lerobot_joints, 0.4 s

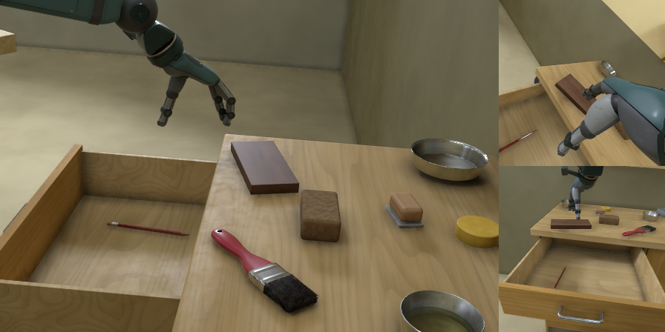R joints 70 19 84 40 6, 285 -575 271, 6 2 -100, 25 -97 -1, 96, tips 15 -12 123, 21 106 124, 4 106 125. Torso joints 471. Camera -830 -566 695, 90 -9 -42, -7 -100 6
{"j1.pos": 70.3, "j2.pos": 19.5, "j3.pos": 83.5, "j4.pos": 40.2, "j5.pos": 6.2, "grip.pos": 100, "thumb_x.pos": 15.0, "thumb_y.pos": -12.0, "thumb_z.pos": 123.1, "index_x.pos": 21.2, "index_y.pos": 105.6, "index_z.pos": 124.2, "middle_x.pos": 4.0, "middle_y.pos": 106.3, "middle_z.pos": 125.3, "t1.pos": 471.0}

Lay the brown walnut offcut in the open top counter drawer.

{"j1.pos": 71.8, "j2.pos": 35.5, "j3.pos": 63.5, "j4.pos": 42.7, "j5.pos": 10.4, "grip.pos": 100, "thumb_x.pos": 15.0, "thumb_y.pos": -12.0, "thumb_z.pos": 123.1, "index_x.pos": 21.2, "index_y.pos": 105.6, "index_z.pos": 124.3, "middle_x.pos": 4.0, "middle_y.pos": 106.3, "middle_z.pos": 125.3, "t1.pos": 471.0}
